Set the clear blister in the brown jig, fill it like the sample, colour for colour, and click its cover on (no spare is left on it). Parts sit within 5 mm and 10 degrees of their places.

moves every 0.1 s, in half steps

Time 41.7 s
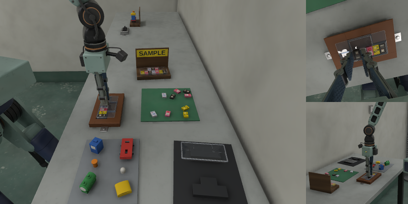C537 R458607396500600500501500400021e417461381

R534464514500512500500
R561470525500522500500
R583482533500528500500
R594494535500530500500
R597500535500532500500
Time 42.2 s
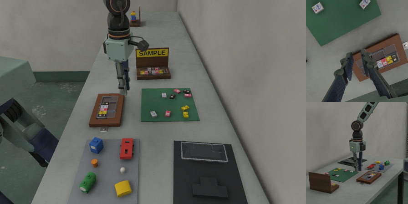C537 R478601404500600500479500402021e421464384

R597500538500532500500
R597500538500532500500
R597500538500532497500
R598500536500532497500
R597500538502530499500
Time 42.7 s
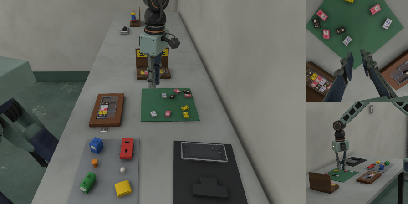C537 R504601413499600500450499413021e435478393

R598504536502530499500
R594510535500532497500
R575526530500532497500
R552538520500530497500
R529536510500528497500
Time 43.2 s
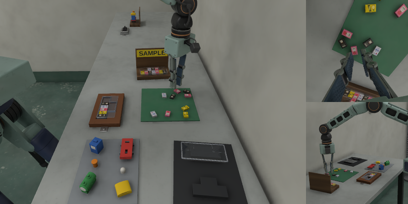C537 R524608421499600500428499431021e447499399

R511526504502522496500
R501514502502512496500
hold
R500500500500500500500
hold
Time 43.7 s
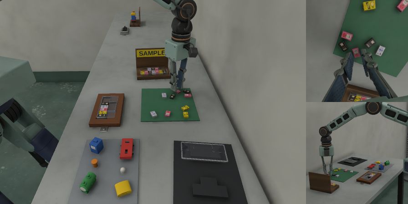C537 R524610421500600500422500437021e448501400

hold
R500506500
R503512500
R503512500
R501508502
